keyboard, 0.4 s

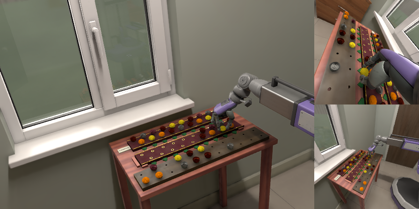R 205 731 1139, 0 100 -1, -100 0 9, 21, tips 15 28 122, 24 64 123, 6 65 123, -8 29 69, -17 30 59. Camera 804, -5 46 89, 99 12 0

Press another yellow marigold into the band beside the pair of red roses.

> a85 f1 w27 x15 thumb 0 4 -2 index 0 -2 -1 middle 0 -3 -1 ring 0 0 -3 little 0 1 -1
